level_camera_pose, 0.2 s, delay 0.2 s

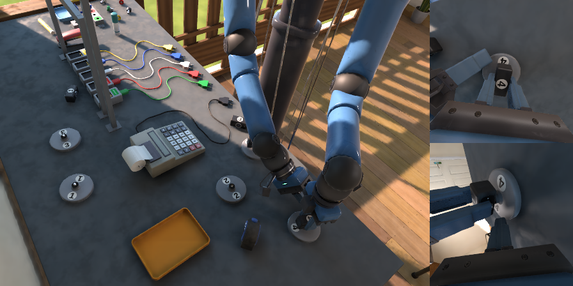R 343 782 413, 64 53 -55, -41 85 34, 0. L 317 756 365, 0 100 -1, 19 -1 -98, 28. Base. Camera 1678, 7 78 63, 100 -9 0
R586696353564553445459585534000 L579689341500600499519499402028 B500500500

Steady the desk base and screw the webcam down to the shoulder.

R586698353563555446458583536000 L579689342500600500430500428000
